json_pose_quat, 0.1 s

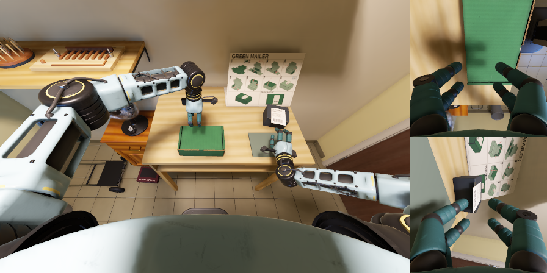R 479 -354 971, 95 -22 -21, 20 -4 98, 30, tips 19 -23 131, 19 23 131, -19 23 131, -19 -23 131. L 524 42 1032, 0 0 -100, -100 1 0, 50, tips 18 33 131, 19 -33 131, -19 -33 131, -19 33 131. Base. Head 0 58. Camera 123 -2 1524, 53 0 -85, 0 -100 0
{"right": {"position": [0.479, -0.354, 0.971], "rotation": [0.493, 0.606, 0.485, 0.392], "gripper": 0.030, "thumb": [0.019, -0.023, 0.131], "index": [0.019, 0.023, 0.131], "middle": [-0.019, 0.023, 0.131], "ring": [-0.019, -0.023, 0.131]}, "left": {"position": [0.524, 0.042, 1.032], "rotation": [0.001, -0.704, 0.711, 0.001], "gripper": 0.050, "thumb": [0.018, 0.033, 0.131], "index": [0.019, -0.033, 0.131], "middle": [-0.019, -0.033, 0.131], "ring": [-0.019, 0.033, 0.131]}, "base": [0.000, 0.000, 0.000], "head": [0.001, 1.011]}

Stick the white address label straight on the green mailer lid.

{"right": {"position": [0.514, -0.387, 0.955], "rotation": [0.498, 0.615, 0.476, 0.384], "middle": [-0.019, 0.024, 0.131]}, "left": {"gripper": 0.049, "index": [0.019, -0.032, 0.131]}}
